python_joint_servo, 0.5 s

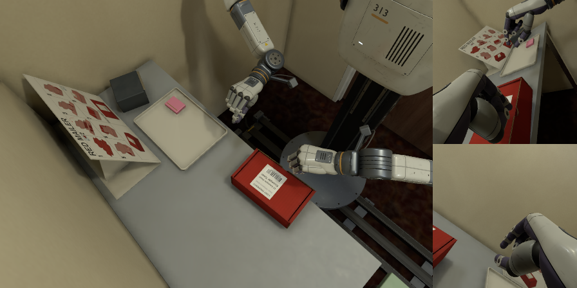R joints 39 72 -100 134 -65 -68 117, 425 -215 966, 75 15 -64, 63 12 77, 4, tips 15 33 124, 15 61 125, 7 44 74, -10 40 66, -21 39 60. L joints 2 23 -29 128 -136 59 158, 394 3 930, 18 -34 -92, -43 81 -39, 0, tips 21 -44 80, 17 -48 125, 6 -43 74, -10 -40 66, -23 -39 60. Torso joints 765. Base. Camera 760 143 1725, -27 -39 -88, -74 67 -8
right.servo_j([0.682, 1.259, -1.750, 2.337, -1.136, -1.185, 2.050])
right.gripper.move(0.004)
right.move_thumb(0.015, 0.033, 0.124)
right.move_index(0.015, 0.061, 0.125)
right.move_middle(0.007, 0.044, 0.074)
right.move_ring(-0.010, 0.040, 0.066)
right.move_little(-0.021, 0.039, 0.060)
left.servo_j([0.027, 0.402, -0.501, 2.227, -2.368, 1.035, 2.752])
left.gripper.move(0.000)
left.move_thumb(0.021, -0.044, 0.080)
left.move_index(0.017, -0.048, 0.125)
left.move_middle(0.006, -0.043, 0.074)
left.move_ring(-0.010, -0.040, 0.066)
left.move_little(-0.023, -0.039, 0.060)
torso.move(0.765)
base.move(0.000, 0.000, 0.000)

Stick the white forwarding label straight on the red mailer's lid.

right.servo_j([0.682, 1.259, -1.750, 2.338, -1.134, -1.185, 2.048])
left.servo_j([-0.252, 0.395, -0.063, 2.443, -2.266, 1.130, 2.696])
left.move_thumb(0.021, -0.044, 0.081)
left.move_middle(0.006, -0.044, 0.074)
left.move_little(-0.022, -0.039, 0.060)
